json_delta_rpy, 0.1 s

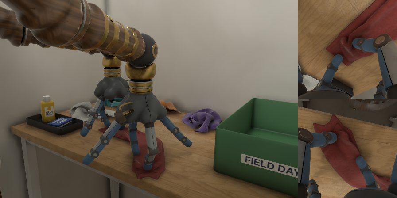R 336 -144 23, -1 0 -100, 61 80 0, 69, tips 0 -44 178, 144 0 160, 0 44 179, -144 0 160. L 494 76 23, 0 0 -100, -6 -100 0, 40, tips 0 29 179, 146 0 158, 0 -30 179, -144 0 160. Base. Camera -181 -481 339, 83 50 -25, 52 -86 0

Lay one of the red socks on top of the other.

{"right": {"position": {"x": -1.2, "y": -0.4, "z": 0.0}, "rotation": {"roll": 0.0, "pitch": 0.0, "yaw": -0.7}, "grip": 0.37}, "left": {"grip": 0.21, "thumb": {"thumb_x": 0.0, "thumb_y": 1.0, "thumb_z": 0.8}}}
